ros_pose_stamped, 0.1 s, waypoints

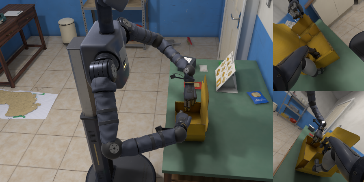R 418 -126 956, 7 51 -86, 12 85 51, 29, tips 16 17 107, 16 76 108, 6 44 75, -10 40 66, -22 39 60. L 459 124 870, 4 -2 -100, -3 100 -2, 35, tips 15 -22 125, 24 -72 125, 6 -72 126, -9 -40 65, -22 -40 60. Base. Camera 385 -1195 1987, -14 79 -60, 99 13 -6
right_pose: {position: {x: 0.4181, y: -0.1256, z: 0.9563}, orientation: {x: 0.068, y: 0.962, z: 0.264, w: 0.019}}
right_gripper: {position: 0.0285}
right_thumb: {thumb_x: 0.0160, thumb_y: 0.0169, thumb_z: 0.1065}
right_index: {index_x: 0.0161, index_y: 0.0764, index_z: 0.1075}
right_middle: {middle_x: 0.0061, middle_y: 0.0444, middle_z: 0.0750}
right_ring: {ring_x: -0.0099, ring_y: 0.0398, ring_z: 0.0657}
right_little: {little_x: -0.0217, little_y: 0.0387, little_z: 0.0597}
left_pose: {position: {x: 0.4591, y: 0.1235, z: 0.8698}, orientation: {x: -0.016, y: 1.000, z: -0.008, w: 0.018}}
left_gripper: {position: 0.0351}
left_thumb: {thumb_x: 0.0148, thumb_y: -0.0219, thumb_z: 0.1247}
left_index: {index_x: 0.0237, index_y: -0.0719, index_z: 0.1254}
left_middle: {middle_x: 0.0061, middle_y: -0.0720, middle_z: 0.1255}
left_ring: {ring_x: -0.0089, ring_y: -0.0398, ring_z: 0.0653}
left_little: {little_x: -0.0217, little_y: -0.0395, little_z: 0.0600}
base: {forward: 0.0000, left: 0.0000, turn_left: 0.000}

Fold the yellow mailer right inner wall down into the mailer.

right_pose: {position: {x: 0.4247, y: -0.1000, z: 0.9512}, orientation: {x: 0.070, y: 0.967, z: 0.244, w: 0.016}}
right_gripper: {position: 0.0278}
right_thumb: {thumb_x: 0.0152, thumb_y: 0.0172, thumb_z: 0.1061}
right_index: {index_x: 0.0158, index_y: 0.0770, index_z: 0.1082}
right_middle: {middle_x: 0.0060, middle_y: 0.0437, middle_z: 0.0747}
right_ring: {ring_x: -0.0100, ring_y: 0.0399, ring_z: 0.0665}
right_little: {little_x: -0.0215, little_y: 0.0387, little_z: 0.0597}
left_pose: {position: {x: 0.4571, y: 0.1263, z: 0.8528}, orientation: {x: -0.007, y: 1.000, z: 0.000, w: 0.001}}
left_thumb: {thumb_x: 0.0148, thumb_y: -0.0210, thumb_z: 0.1246}
left_index: {index_x: 0.0239, index_y: -0.0718, index_z: 0.1256}
left_middle: {middle_x: 0.0060, middle_y: -0.0721, middle_z: 0.1255}
left_ring: {ring_x: -0.0096, ring_y: -0.0425, ring_z: 0.0762}
left_little: {little_x: -0.0215, little_y: -0.0395, little_z: 0.0600}
